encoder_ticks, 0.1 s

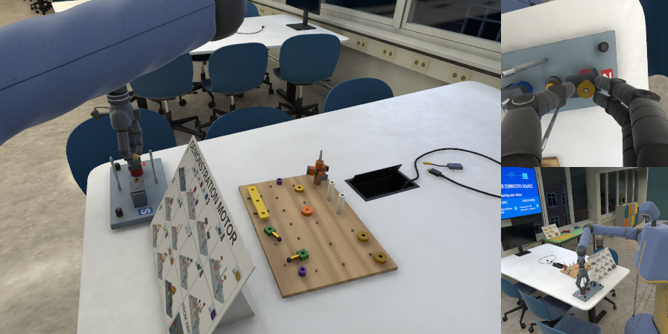R joints 100 14 -107 102 -74 6 142, 702 69 99, 0 1 -100, 81 58 0, 30, tips 0 -27 176, 15 25 177, -15 25 178. Torso joints 620. Base. Camera 123 -710 650, 71 42 -56, 51 -86 -1
3186,2209,836,3211,1206,2118,3663,30,0,-27,176,15,25,177,-15,25,178,620,0,0,2048

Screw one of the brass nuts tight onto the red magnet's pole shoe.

3224,2199,783,3220,1261,2140,3414,30,0,-27,176,15,25,177,-15,26,178,620,0,0,2048
